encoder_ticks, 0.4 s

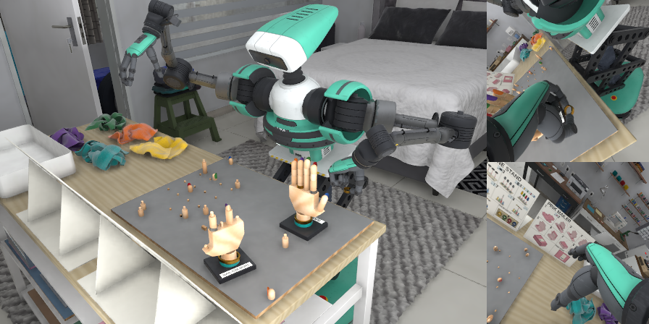R joints 118 63 -49 104 -96 112 -144, 461 -302 1192, 0 -1 -100, 100 0 0, 96, tips 15 -12 123, 21 106 124, 4 106 125, -13 107 122, -28 104 102. L joints 116 124 -94 140 127 -92 -76, 235 318 904, 0 0 -100, 10 100 0, 9, tips 18 -29 107, 18 -61 109, 6 -44 65, -10 -41 59, -22 -41 53. Torso joints 161. Base. Camera 1127 875 1512, -60 -67 -44, -72 69 -6
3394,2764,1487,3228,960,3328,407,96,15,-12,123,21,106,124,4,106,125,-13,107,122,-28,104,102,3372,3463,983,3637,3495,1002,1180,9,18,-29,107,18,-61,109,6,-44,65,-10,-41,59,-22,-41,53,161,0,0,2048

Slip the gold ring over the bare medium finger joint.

3395,2763,1487,3227,960,3328,407,96,15,-12,123,21,106,124,4,106,125,-13,107,122,-28,104,102,3397,3437,1159,3618,3585,1010,1443,0,17,-31,105,19,-56,106,6,-45,64,-10,-42,58,-21,-41,52,161,0,0,2048
